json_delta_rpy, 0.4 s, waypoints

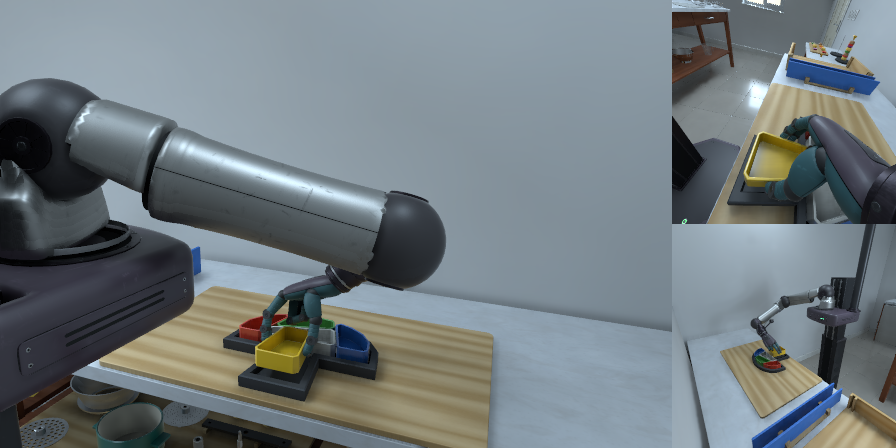R 419 -52 78, -43 7 -90, 6 100 5, 67, tips 15 5 124, 23 86 125, 7 87 125, -10 43 56, -22 42 51. Base. Camera -260 -448 501, 88 40 -25, 42 -91 3

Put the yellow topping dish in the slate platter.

{"arm": {"position": {"x": 2.0, "y": 0.4, "z": -19.4}, "rotation": {"roll": -0.3, "pitch": -0.3, "yaw": 0.0}, "grip": 0.54, "thumb": {"thumb_x": 0.9, "thumb_y": 13.1, "thumb_z": -0.2}, "index": {"index_x": -0.5, "index_y": -6.9, "index_z": -0.1}, "middle": {"middle_x": 0.2, "middle_y": -6.1, "middle_z": -0.9}, "ring": {"ring_x": -0.1, "ring_y": 0.3, "ring_z": -0.2}, "little": {"little_x": 0.4, "little_y": 0.0, "little_z": 0.0}}}
